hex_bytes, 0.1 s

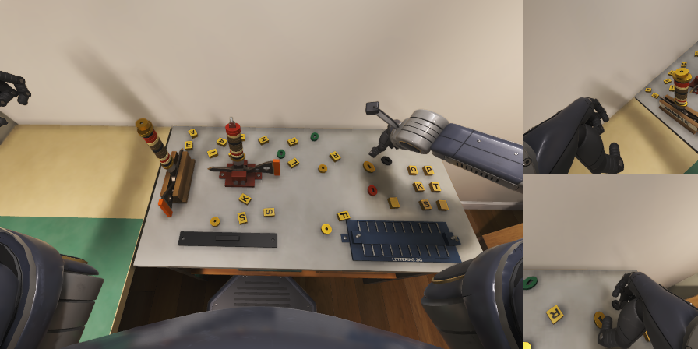R 345 540 408, -13 99 10, 63 0 78, 23, tips 17 20 106, 16 73 108, 6 43 74, -10 40 66, -21 39 60. L -492 331 328, 9 100 -2, -19 0 -98, 26, tips 16 -19 107, 16 -75 108, 6 -44 74, -10 -40 66, -21 -39 59. Base. Head 1 60. Camera 1410, 0 87 50, 100 0 0

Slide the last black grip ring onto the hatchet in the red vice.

7388CF8697E680C86AC1C800800800800800800800800800800800800800800800800800800800800800BC4800800800800800800800800800800800800800800800800800800800800
